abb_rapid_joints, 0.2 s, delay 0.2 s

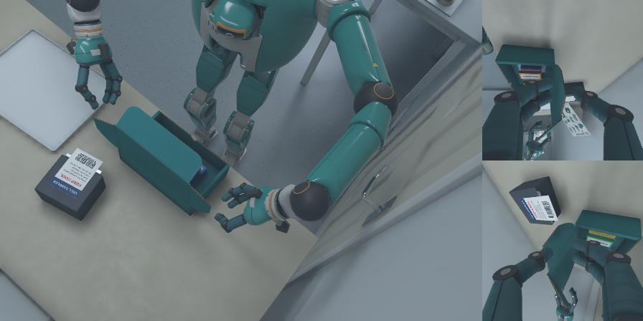R joints 96 74 -77 112 86 -46 -111, 545 -124 1052, 48 46 -75, -88 19 -44, 27, tips 0 -22 145, 12 22 147, -12 22 146. L joints 94 62 -73 53 128 -80 -172, 620 263 1056, 11 -57 -81, 99 1 13, 28, tips 0 23 145, 12 -22 147, -12 -22 147. Torso joints 473. Base. Camera 949 311 1963, -44 -8 -89, -48 86 17
T_ROB_R: MoveAbsJ [96.0,73.6,-77.0,111.7,86.3,-45.7,-111.1], vmax, fine, tool0;
T_ROB_R: g_MoveTo 27.3;
T_ROB_R: Set_thumb [0.0,-22.4,145.2];
T_ROB_R: Set_index [11.5,22.0,146.9];
T_ROB_R: Set_middle [-11.5,21.9,146.4];
T_ROB_L: MoveAbsJ [93.8,62.1,-72.7,53.1,128.3,-80.3,-172.1], vmax, fine, tool0;
T_ROB_L: g_MoveTo 27.7;
T_ROB_L: Set_thumb [0.0,23.2,145.0];
T_ROB_L: Set_index [11.5,-21.7,146.6];
T_ROB_L: Set_middle [-11.5,-21.6,146.7];
Set_torso [472.8];
Set_base [0.0,0.0,0.0];

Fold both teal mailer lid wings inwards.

T_ROB_R: MoveAbsJ [90.9,63.7,-67.3,84.4,112.4,-62.7,-135.3], vmax, fine, tool0;
T_ROB_R: Set_thumb [0.0,-22.6,145.2];
T_ROB_L: MoveAbsJ [93.9,57.9,-73.0,52.2,127.1,-77.7,-170.0], vmax, fine, tool0;
T_ROB_L: g_MoveTo 28.0;
T_ROB_L: Set_thumb [0.0,23.3,145.0];
T_ROB_L: Set_index [11.5,-21.6,146.6];
Set_torso [473.8];
Set_base [-0.1,0.1,0.0];
